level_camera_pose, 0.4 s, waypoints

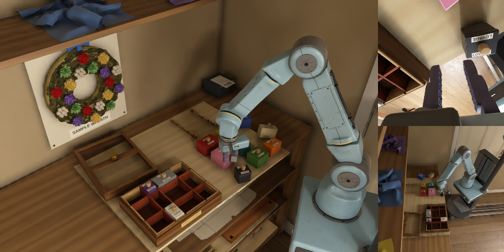R 141 886 967, 0 100 0, 95 0 32, 28. Camera 1015, 0 60 80, 100 0 0
R535721492500600500595500532028

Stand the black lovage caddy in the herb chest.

R549728493500600501591499542028
